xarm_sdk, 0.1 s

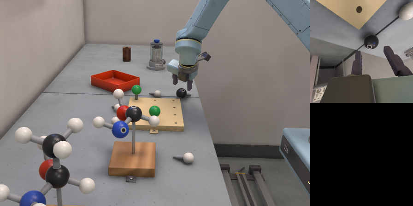R 437 -386 59, -8 -41 -91, 83 -53 17, 49. Base. Camera 554 819 475, 0 -93 -37, -100 -1 3
arm.set_servo_cartesian([437.3, -386.1, 58.8, 169.7, 22.4, 53.3])
arm.set_gripper_position(574)
base.move(0.0, 0.0, 0.0)

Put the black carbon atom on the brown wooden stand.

arm.set_servo_cartesian([437.5, -385.2, 58.5, 169.4, 22.6, 53.1])
